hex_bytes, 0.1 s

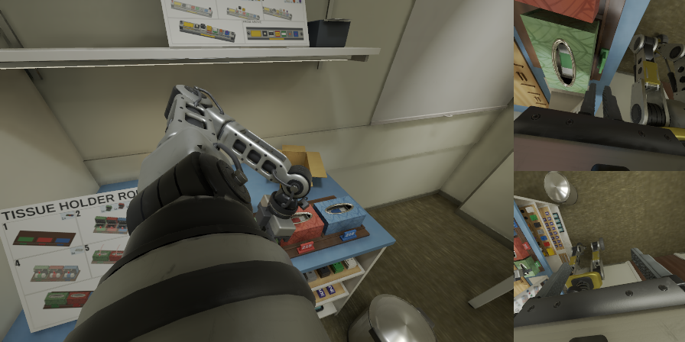R 352 46 -203, 0 100 0, 31 0 -95, 110. L 7 440 288, -39 92 -11, 28 0 -96, 14. Base. Head 72 35. Camera 564, 0 58 81, 100 0 0

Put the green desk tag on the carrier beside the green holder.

8008008008008008000008128467568097F77FB82F800800800800800
